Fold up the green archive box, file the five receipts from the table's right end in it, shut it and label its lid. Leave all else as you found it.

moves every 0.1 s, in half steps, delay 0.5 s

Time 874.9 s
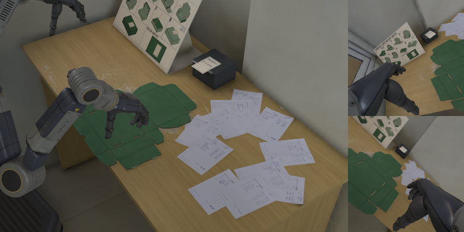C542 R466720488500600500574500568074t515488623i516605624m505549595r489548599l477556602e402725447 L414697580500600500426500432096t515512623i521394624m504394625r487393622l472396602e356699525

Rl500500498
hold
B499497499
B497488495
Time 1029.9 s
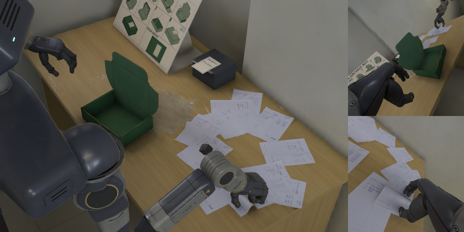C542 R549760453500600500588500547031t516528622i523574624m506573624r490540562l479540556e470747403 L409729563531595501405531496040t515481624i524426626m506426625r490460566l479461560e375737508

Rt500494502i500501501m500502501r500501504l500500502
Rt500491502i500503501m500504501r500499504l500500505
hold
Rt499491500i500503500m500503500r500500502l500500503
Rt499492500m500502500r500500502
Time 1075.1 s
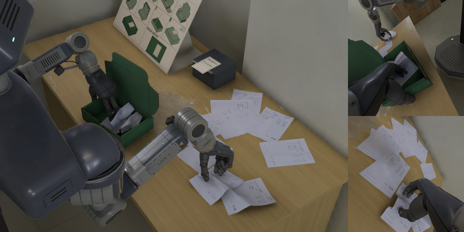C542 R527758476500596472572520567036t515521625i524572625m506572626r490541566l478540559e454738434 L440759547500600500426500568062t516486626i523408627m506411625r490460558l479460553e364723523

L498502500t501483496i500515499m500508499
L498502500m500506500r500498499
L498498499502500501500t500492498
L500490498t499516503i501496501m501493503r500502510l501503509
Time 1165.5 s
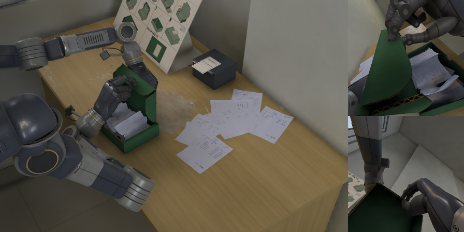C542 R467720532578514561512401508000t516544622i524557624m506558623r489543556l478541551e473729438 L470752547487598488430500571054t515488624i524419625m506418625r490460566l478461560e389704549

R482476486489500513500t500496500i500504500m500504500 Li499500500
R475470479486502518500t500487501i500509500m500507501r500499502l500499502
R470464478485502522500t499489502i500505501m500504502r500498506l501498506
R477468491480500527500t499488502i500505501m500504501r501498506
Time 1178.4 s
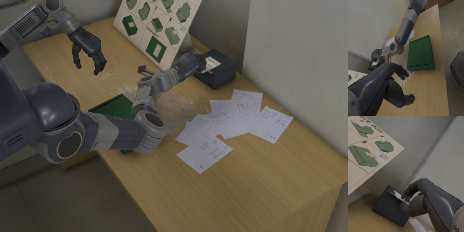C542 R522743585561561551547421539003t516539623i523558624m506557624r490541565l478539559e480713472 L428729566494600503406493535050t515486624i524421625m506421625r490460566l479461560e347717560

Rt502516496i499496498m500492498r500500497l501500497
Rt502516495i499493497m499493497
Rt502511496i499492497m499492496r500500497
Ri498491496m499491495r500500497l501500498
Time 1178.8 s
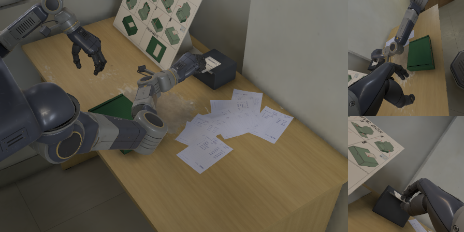C542 R522743585561561551547421539006t515535624i524555626m506558625r490540566l479539559e480713472 L428729566494600503406493535050t515486624i524421625m506421625r490460566l479461560e347717560

R502498500l500500498
R502492500i498492497r500500497l500500498
R504482501m500493497r500500497l500500498
R507472504l500501498
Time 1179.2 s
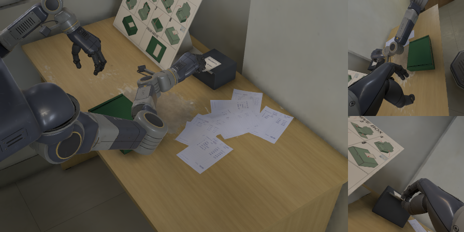C542 R522743585561561551547421539000t515542623i524555626m506556626r490540564l479539557e480713472 L428729566494600503406493535050t515486624i524421625m506421625r490460566l479461560e347717560

R510462508i499494498r500501497l500501498
R514456509
R515454511
R514448509t501509497m499494497r499501499l500501499
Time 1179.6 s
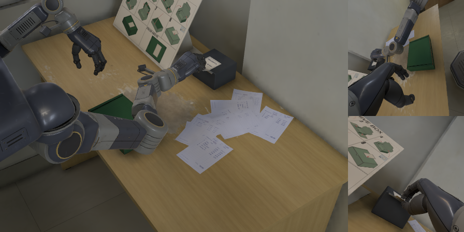C542 R522741586561561551547421539000t515542623i523553625m506553624r491540560l479539554e481712472 L428729566494600503406493535050t515486624i524421625m506421625r490460566l479461560e347717560

R509448504e514476505
R504450499
R500464498r500501499l500501499
hold
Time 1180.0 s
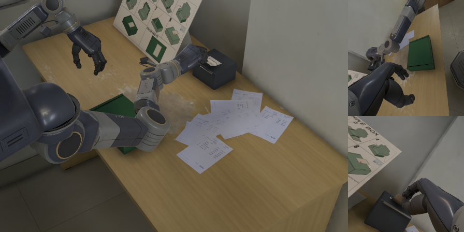C542 R525734588561561551547421539000t515542623i524553625m507553625r491541557l479540552e482709474 L428729566494600503406493535050t515486624i524421625m506421625r490460566l479461560e347717560

hold
hold
R485498481
R467496465
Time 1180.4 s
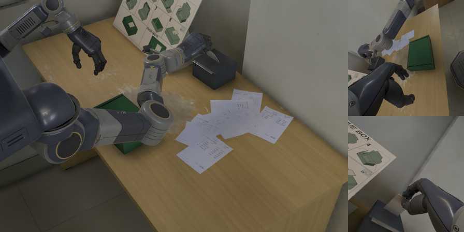C542 R527723589561561551547421539000t515542623i524553625m507553625r490542557l478541551e485705474 L428729566494600503406493535050t515486624i524421625m506421625r490460566l479461560e347717560

R449494448
R435494435e513532450
R432496428
R430498428
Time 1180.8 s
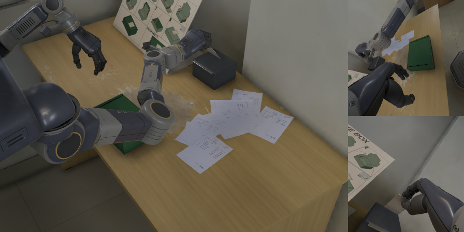C542 R526722589561561551547421539000t515542623i524553625m507553625r490542556l478542551e486706472 L428729566494600503406493535050t515486624i524421625m506421625r490460566l479461560e347717560

R430498430
R430500430e494530458
R428502429e491528461
R428504429e485532462
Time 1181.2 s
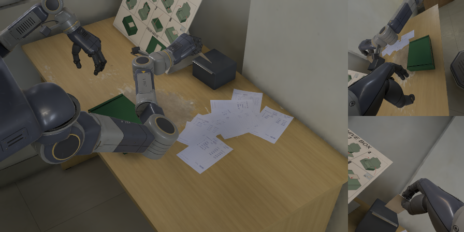C542 R514721577561561551547421539000t515542623i524553625m507553625r490542556l478542551e488714461 L428729566494600503406493535050t515486624i524421625m506421625r490460566l479461560e347717560

R430506430498500500500e482532465
R430508430e480530466
R428508429500500500500e478530468
R428508429e477528471
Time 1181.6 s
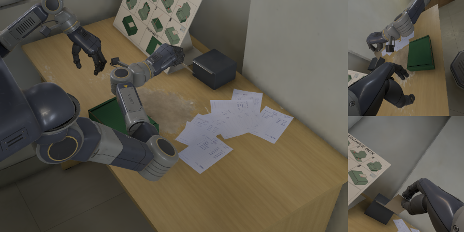C542 R499721562561561551547421539000t515542623i524553625m507553625r490542556l478542551e486721452 L428729566494600503406493535050t515486624i524421625m506421625r490460566l479461560e347717560

R430508430e475526473
R430510430e476522477
R431522432e478520478
R438534439e481516482
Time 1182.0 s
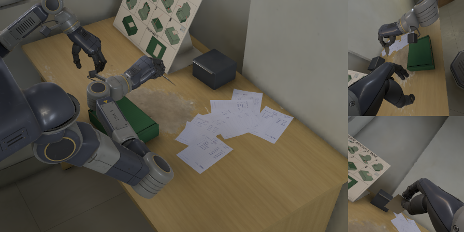C542 R481723545560561551547421540000t515542623i524553625m507553625r490542556l478542551e482728444 L428729566494600503406493535050t515486624i524421625m506421625r490460566l479461560e347717560

R457540459
R477544479
R489538488
R491530490
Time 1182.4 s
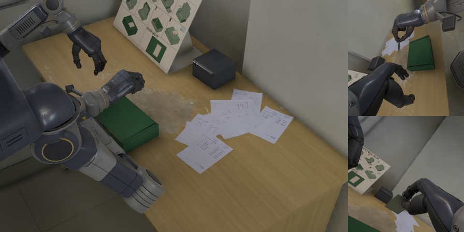C542 R468725531560561551547421540000t515542623i524553625m507553625r490542556l478542551e477733438 L428729566494600503406493535050t515486624i524421625m506421625r490460566l479461560e347717560

R487530489
R485532487
R487532487
R489528488
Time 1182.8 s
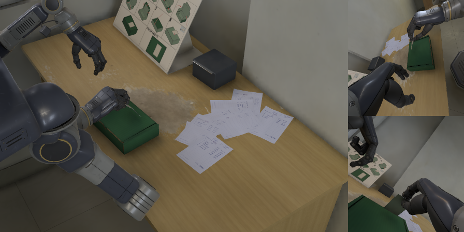C542 R460734524560561551547421540000t515542623i524553625m507553625r490542556l478542551e475735435 L428729566494600503406493535050t515486624i524421625m506421625r490460566l479461560e347717560

R492520492
R495514495
R497508497
R500502498499500502500t500507498i499496498m499495498r500501500
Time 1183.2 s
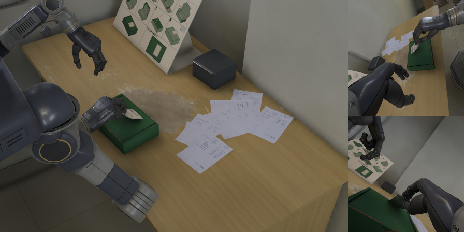C542 R457741521560561551547421540000t515542623i524553625m507553625r490542556l478542551e474735435 L428729566494600503406493535050t515486624i524421625m506421625r490460566l479461560e347717560

R504498501491500512500t500502499i500499499m500498499
R510494506481500523500t500499500i500501500m500501500r500499500
R510496508474500529500t500498500i500502500m500502500r500499500
R510496508471500534500t500499500i500501500m500501500
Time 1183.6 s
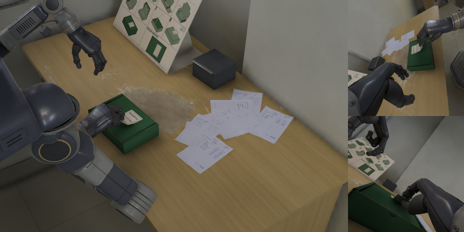C542 R456745520560561551547421540000t515542623i524553625m507553625r490542556l478542551e474736434 L428729566494600503406493535050t515486624i524421625m506421625r490460566l479461560e347717560

R512496507471500536500t500498500i500502500m500502500
R510500508471500536500t500496500i500504500m500504500e467514510
R505504505471500536500t500487500i500511500m500511500r500500503l500498504e478508528
R502508501469502536500t500490501i500504500m500504500r500499503l500499503
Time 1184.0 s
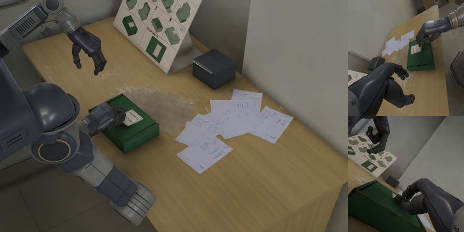C542 R457745521552573544556432547000t515541623i524554625m507554625r490542556l478542551e472737433 L428729566494600503406493535050t515486624i524421625m506421625r490460566l479461560e347717560

R502510501469502536500t501481501i500510500m500509500r500499507l501498506
R503506503473500535500i500504501m500504501
R502506500476500530500t501480500i500509500m500509500l500500503
R500506498479500525500i500504500m500505500r500500502l500500502
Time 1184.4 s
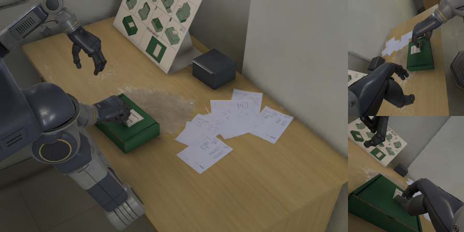C542 R458746522530592525571461559003t515540623i524557625m507557625r490542556l478542551e465740435 L428728566494600503406493535050t515486624i524421625m506421625r490460566l479461560e347717560

R497506495484500518500t500484500i500511501m500510501r500500502l500500502
R494506493490500511500t500488501i500514502m500511502
R496508493t500500501i500516501m500513501r500500502
R497510495t500506501i501515501m500512501
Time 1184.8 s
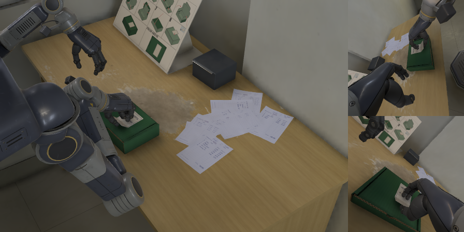C542 R458747522504600503577495564027t515524623i524566625m507566625r490541563l479539557e467738445 L428729566494600503406493535050t515486624i524421625m506421625r490460566l479461560e347717560

Rt500508500i501514501m500511501
Ri501514501
Rm500507502
Ri501513501
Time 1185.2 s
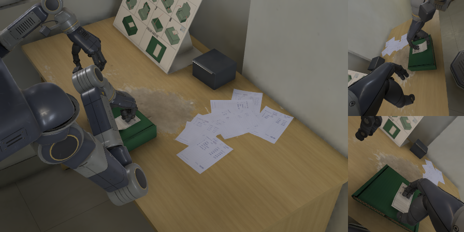C542 R457747521493600494576509564048t515508624i523570624m506573624r490541565l478540559e468736448 L428728566494600503406493535050t515486624i524421625m506421625r490460566l479461560e347717560

Rm500505502
R503510497i502511501m500504502
R500500498498504500500i502511501
R498488499500506498500m501503502
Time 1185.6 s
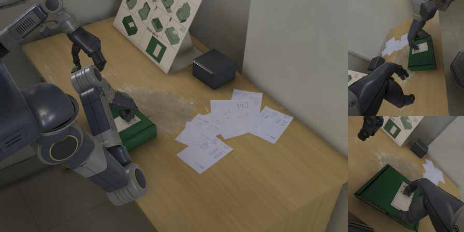C542 R456747521493600494576509564047t515516624i523576625m506580624r490541566l478540559e468737448 L428729566494600503406493535050t515486624i524421625m506421625r490460566l479461560e347717560

R505484503505504495500i501504500m501501501e512490509
R514486507508502492500i499493500m500496499
R519498510508500490500i499490500m500495499
R517510510506500492500i499491500m500495499
R512520507505500495500
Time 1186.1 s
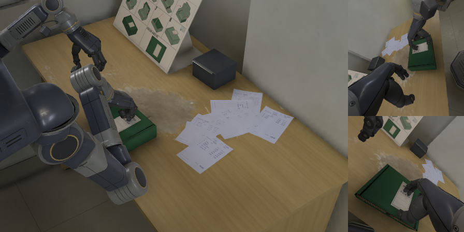C542 R456745521494600495578508563054t515516624i525588626m506583627r490541566l478540559e468736450 L428729566493600502406493535050t515486624i524421625m506421625r490460566l479461560e347717560

R505522503503500495500
R500518500
R497518497
R499518496
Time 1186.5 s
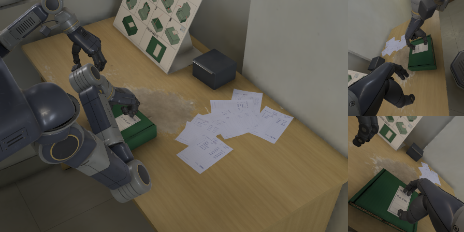C542 R459745524500600500578501563048t515516624i524579626m507579626r490541566l478540559e470735449 L428728566494600503406493535050t515486624i524421625m506421625r490460566l479461560e347717560

hold
R497506497t500500501i500501500m500501501
R499490496t500495501i500506500m499507501
R507454488t500493500i500509500m499510500
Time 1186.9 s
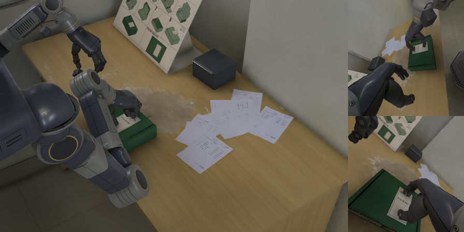C542 R460747525503600503578496562045t515516624i524577625m507577625r490541566l478540559e468737446 L428728566494600503406493535050t515486624i524421625m506421625r490460566l479461560e347717560

R515422476i500507500m500508500
R517432469i500503500m500503500e529476518
R520454471m500499500e535476502
R524464472i500499500e582442491
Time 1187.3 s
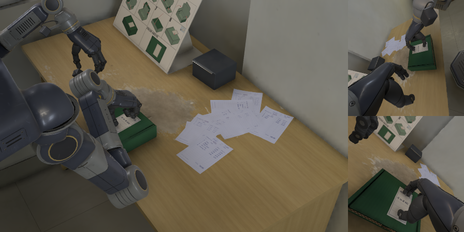C542 R460747525502600501578498563048t515515625i524578625m506578626r490541566l478540559e469736447 L428729566493600502406493535050t515486624i524421625m506421625r490460566l479461560e347717560

R529468464e606418477
R542468445e583434452
R550464433e552460434
R543468440e531478439
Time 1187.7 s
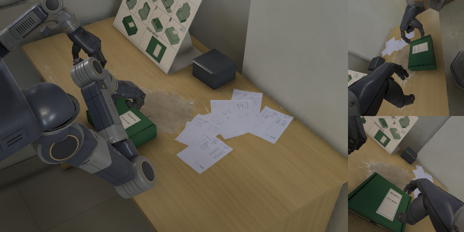C542 R464733519502600501578498563061t515510624i524585625m506585626r490541566l478540559e475731451 L428728566494600503406493535050t515486624i524421625m506421625r490460566l479461560e347717560

R531478458e516490455
R515490478
hold
hold
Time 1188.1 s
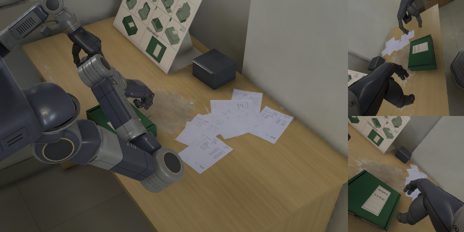C542 R473726509502600501578498562060t515509624i524584625m506585626r490541566l478540559e493718441 L428729566494600502406493535050t515486624i524421625m506421625r490460566l479461560e347717560

hold
hold
hold
hold
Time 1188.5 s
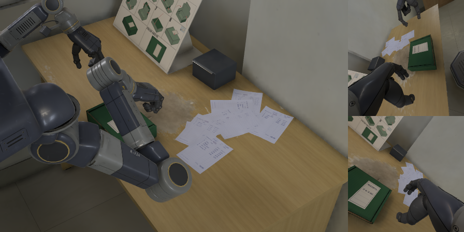C542 R477723503502600501578498563060t515509624i524584625m506585626r490541566l478540559e495717435 L428729566494600503406493535050t515486624i524421625m506421625r490460566l479461560e347717560

hold
hold
hold
R500498498
